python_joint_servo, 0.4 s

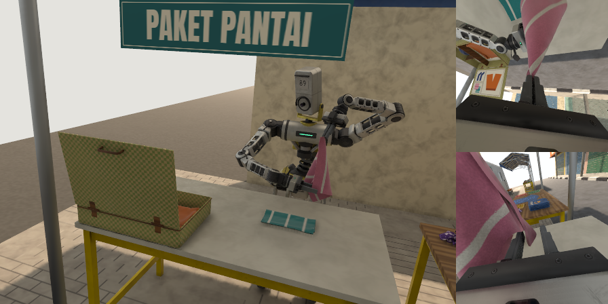R joints 59 21 -69 76 136 -39 -79, 501 106 231, 3 99 -14, 100 -3 0, 33. L joints 150 47 -112 114 -67 64 36, 425 115 479, 55 -32 -77, 50 87 0, 3. Torso joints 454. Base. Camera 1986 142 808, -91 -30 -28, -33 94 6
right.servo_j([1.028, 0.361, -1.208, 1.332, 2.376, -0.688, -1.372])
right.gripper.move(0.033)
left.servo_j([2.618, 0.817, -1.954, 1.995, -1.171, 1.110, 0.632])
left.gripper.move(0.003)
torso.move(0.454)
base.move(0.000, 0.000, 0.000)

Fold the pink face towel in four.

right.servo_j([1.042, 0.369, -1.236, 1.344, 2.403, -0.660, -1.380])
right.gripper.move(0.006)
left.servo_j([2.619, 0.816, -1.954, 1.994, -1.171, 1.112, 0.634])
left.gripper.move(0.002)
